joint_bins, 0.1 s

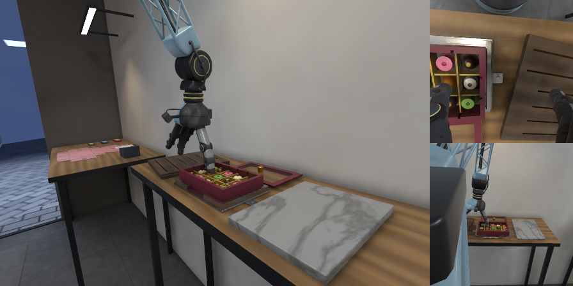R joints 42 38 29 116 -18 33 -87, 617 -149 67, 1 13 -99, 11 99 13, 152, tips 0 -93 176, 30 123 159, 0 91 178, -30 125 156. Torso joints 570. Camera 221 -690 232, 66 73 -18, 73 -68 -6

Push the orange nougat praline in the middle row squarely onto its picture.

126 128 128 126 128 130 129 254 128 128 128 128 128 128 128 128 128 128 128 128 128
